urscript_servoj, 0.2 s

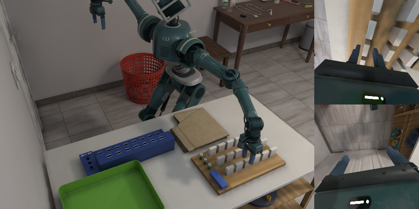R joints -16 135 41 95 -44 101 -148, 381 -293 417, 0 0 -100, 0 100 0, 110. L joints 79 93 -101 33 -73 75 -70, 177 824 75, 1 7 -100, -14 -99 -7, 37. Torso joints 343. Base. Camera 1084 1367 1141, -45 -65 -61, -82 57 0
servoj([-0.2714, 2.3631, 0.7169, 1.6538, -0.7732, 1.7560, -2.5779]) # right
rq_move(0) # right
servoj([1.3848, 1.6217, -1.7641, 0.5723, -1.2671, 1.3110, -1.2172]) # left
rq_move(169) # left
set_torso([0.343])
set_base([0.000, 0.000, 0.0000])

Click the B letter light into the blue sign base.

servoj([1.3054, 1.5719, -1.8662, 0.5074, -1.0907, 1.2438, -1.2659]) # left
set_base([0.000, 0.000, -0.0003])
